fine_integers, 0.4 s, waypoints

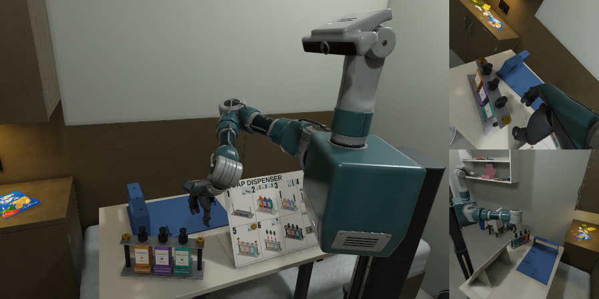R 384 -176 227, 0 -1 -100, 59 -80 1, 52, tips 15 13 124, 23 80 125, 6 80 125, -9 40 66, -21 39 59. Base. Camera 292 579 741, 3 -93 -36, -100 -5 5
38355,-17638,22669,29780,9794,3,5191,1527,1341,12446,2335,8017,12511,637,8045,12506,-948,3971,6586,-2148,3936,5943,0,0,0

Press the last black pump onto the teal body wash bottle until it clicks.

done
